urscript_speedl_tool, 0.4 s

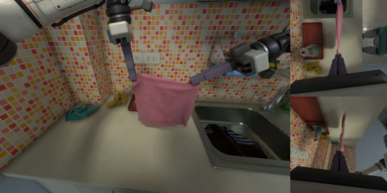R 178 146 353, -82 54 19, -22 0 -97, 2. L -46 141 377, 15 99 0, 3 0 -100, 2. Base. Head 6 31. Camera 452, 0 52 85, 100 0 0

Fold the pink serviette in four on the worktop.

speedl(in_tool([0.000, 0.000, 0.000, 0.00, 0.00, 0.00]), a=5) # right
rq_move(249) # right
speedl(in_tool([0.000, 0.000, 0.000, 0.00, 0.00, 0.00]), a=5) # left
rq_move(249) # left
set_base([0.000, 0.000, 0.000])
set_head([0.00, 0.00])
